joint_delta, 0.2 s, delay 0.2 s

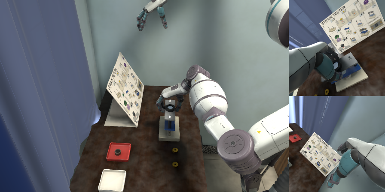R joints -4 146 -36 109 33 17 101, 529 -626 469, 0 0 -100, 100 0 0, 119, tips 21 -14 152, 30 130 154, 6 130 155. L joints 64 5 -89 103 18 -88 80, 505 -276 152, 2 -1 -100, -97 25 -2, 50, tips 22 -23 153, 34 -93 155, 9 -93 155. Torso joints 560. Base. Camera 786 710 976, -12 -80 -59, -99 16 -2

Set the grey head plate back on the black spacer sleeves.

L499500499499499502500504t500502500i500498500m500498500 B500500500
